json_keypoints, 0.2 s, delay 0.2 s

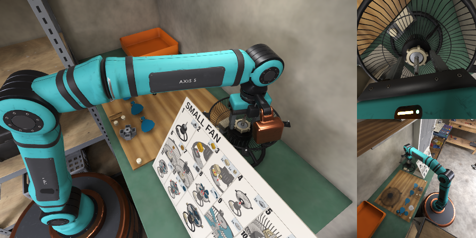R 768 -260 131, 0 0 -100, 91 -41 0, 67. Base. Camera 385 -523 637, 31 59 -74, 86 -51 -5
{"arm": {"points": [768.6, -259.2, 250.6, 728.5, -241.8, 130.7, 807.7, -277.5, 130.5]}, "base": [0.0, 0.0, 0.000]}

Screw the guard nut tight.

{"arm": {"points": [767.2, -259.8, 250.9, 733.5, -286.8, 130.8, 802.1, -233.5, 130.9]}, "base": [0.1, 0.0, 0.000]}
